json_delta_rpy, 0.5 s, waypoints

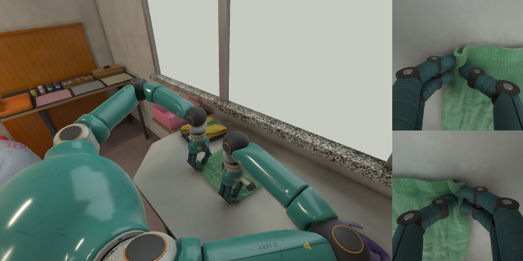R 446 -117 18, 0 1 -100, -100 2 0, 0, tips 0 -8 143, 12 9 145, -12 9 145. L 464 75 18, 0 0 -100, 100 -7 0, 2, tips 0 9 143, 12 -10 145, -12 -10 146. Base. Camera 106 -402 598, 49 67 -56, 77 -63 -8

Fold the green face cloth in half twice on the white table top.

{"right": {"position": {"x": 4.9, "y": -0.1, "z": 25.1}, "rotation": {"roll": 0.2, "pitch": 0.5, "yaw": 0.0}, "thumb": {"thumb_x": 0.0, "thumb_y": 5.0, "thumb_z": -2.1}, "index": {"index_x": 0.0, "index_y": -4.0, "index_z": -1.1}, "middle": {"middle_x": 0.0, "middle_y": -5.0, "middle_z": -2.0}}, "left": {"position": {"x": 5.0, "y": -0.1, "z": 24.4}, "rotation": {"roll": -0.2, "pitch": 0.7, "yaw": 0.0}, "grip": 0.00, "thumb": {"thumb_x": 0.0, "thumb_y": -4.9, "thumb_z": -2.0}, "index": {"index_x": 0.0, "index_y": 4.2, "index_z": -1.4}, "middle": {"middle_x": 0.0, "middle_y": 4.1, "middle_z": -1.3}}}
